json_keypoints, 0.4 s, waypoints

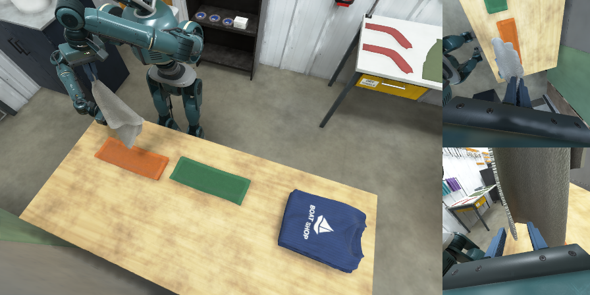R 423 1 1065, -16 96 -24, 99 17 -1, 45. L 475 73 1411, 14 -21 -97, 88 -41 22, 3. Base. Camera 835 686 1936, -43 -19 -88, -35 93 -3
{"right": {"points": [442.3, -114.4, 1093.0, 390.9, -4.8, 1064.9, 454.8, 6.0, 1064.5]}, "left": {"points": [457.6, 98.2, 1527.2, 484.9, 68.1, 1413.6, 464.4, 77.6, 1408.5]}, "base": [0.0, 0.0, 0.000]}

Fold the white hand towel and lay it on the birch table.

{"right": {"points": [442.2, -114.4, 1093.2, 412.5, -1.2, 1064.9, 433.0, 2.3, 1064.8]}, "left": {"points": [457.5, 98.2, 1527.3, 483.4, 68.7, 1413.5, 465.7, 77.0, 1409.1]}, "base": [0.0, 0.1, 0.000]}
